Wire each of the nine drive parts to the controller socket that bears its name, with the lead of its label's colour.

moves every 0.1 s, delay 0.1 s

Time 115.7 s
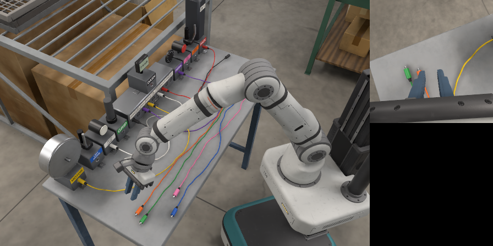C548 R457761400470591470429500571022e552658431

R515514491500482500500
R508516491500485500500
R502515492500489500500
R499510496500494500500
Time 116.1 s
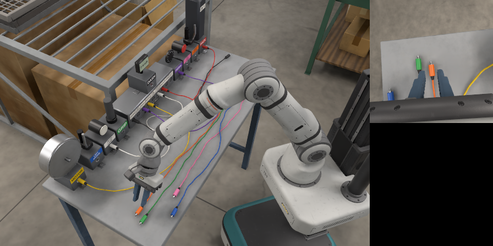C548 R464766397478591464414500551022e550659430

hold
hold
hold
R498506500500502500500
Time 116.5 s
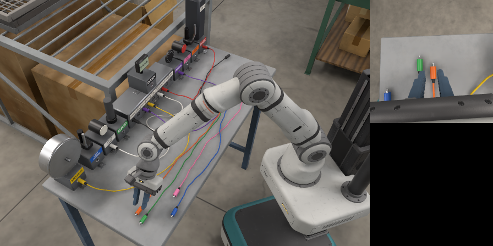C548 R463768396480591463411500546022e548660430

R497511499500503500500
R497514499500503499500
R498512500500502500500
R499510500500502500500
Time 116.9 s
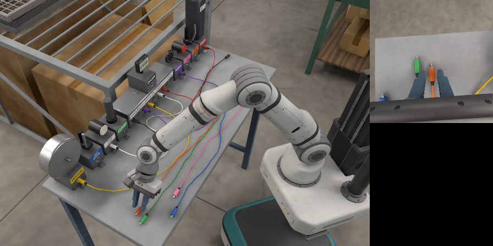C548 R462773396480591464413500549022e546662429

R500509500
R500508500
R500507500
R500505500
